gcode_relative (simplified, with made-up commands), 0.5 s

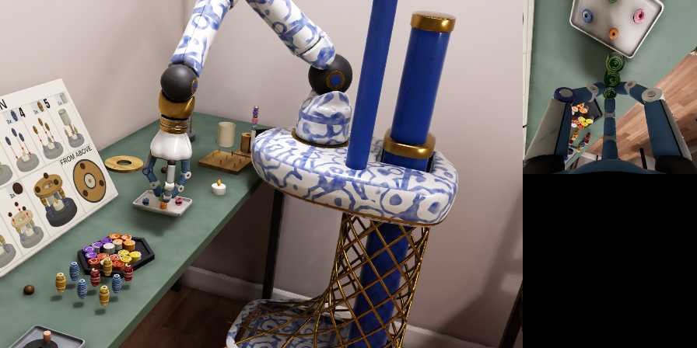R 314 390 862, 5 5 -100, -100 -1 -6, 17, tips 0 -17 146, 14 8 146, -15 8 146. Base. Camera -198 1416 1405, 26 -89 -39, -94 -32 10

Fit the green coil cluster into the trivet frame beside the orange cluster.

G91 G1 X-20.8 Y107.5 Z-21.9 A-3.0 B1.7 C18.8 S2.6
